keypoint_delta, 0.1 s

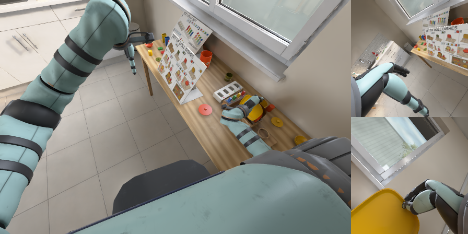R 424 510 400, 74 54 40, 46 -84 29, 0, tips 13 34 104, 17 42 104, 3 41 103. L -155 300 408, 0 100 0, 33 0 -94, 81, tips 13 10 103, 18 -89 104, 3 -89 105. Base. Camera 726, 1 86 51, 100 -2 0

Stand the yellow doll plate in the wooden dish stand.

R499506503507496496506495495t505534479i498478486m501489494 L500500500500500499500500499 B500500500
